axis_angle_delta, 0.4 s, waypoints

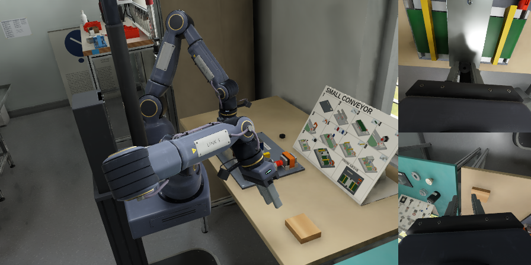R 257 -412 186, 28 -32 -91, -12 93 -36, 32. L 331 54 115, 0 0 -100, -1 -100 0, 26. Base. Camera -95 -1020 789, 24 85 -47, 94 -32 -11

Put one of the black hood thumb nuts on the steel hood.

right position: 0.0 0.0 0.0
left position: 0.0 0.1 -0.5; rotation: 0.45 -0.89 -0.10 0.1; gripper: 0.0
base: 0.0 0.0 0.0
